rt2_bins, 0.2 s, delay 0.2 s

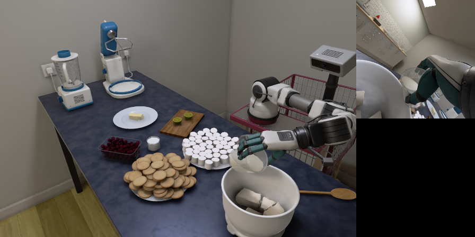R 913 234 220, 30 -55 -78, 71 -42 57, 72, tips 16 3 124, 20 91 125, 4 90 125, -12 87 122. Camera 1478 556 739, -56 -65 -51, -74 67 -5

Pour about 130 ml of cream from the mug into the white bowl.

0 128 129 127 120 131 128 102 128 128 128 128 128 128 128 128 128 128 128 128
